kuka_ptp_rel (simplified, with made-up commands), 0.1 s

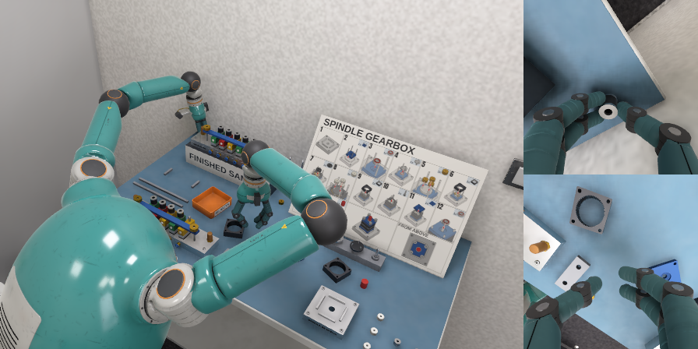R joints 143 57 -91 114 117 -81 108, 410 -57 114, 0 0 -100, 90 -43 0, 18, tips 0 -19 146, 12 17 146, -12 17 147. L joints 107 84 -84 60 -73 77 69, 617 505 23, 17 -6 -98, 35 94 0, 11, tips 0 14 145, 12 -14 147, -12 -14 146. Torso joints 377. Base. Camera -200 -755 1014, 53 58 -62, 77 -63 7

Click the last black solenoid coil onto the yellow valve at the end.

R: PTP_REL {A1 0.01, A2 0.04, A3 0.00, A4 0.05, A5 0.00, A6 0.01, A7 0.01}
R: GRIP(18.2)
L: PTP_REL {A1 1.30, A2 0.20, A3 0.35, A4 -0.22, A5 -0.34, A6 1.63, A7 0.11}
L: GRIP(0.0)
L: SET_thumb({thumb_x 0.0, thumb_y -1.0, thumb_z -0.6})
L: SET_middle({middle_x 0.0, middle_y 1.0, middle_z -0.2})
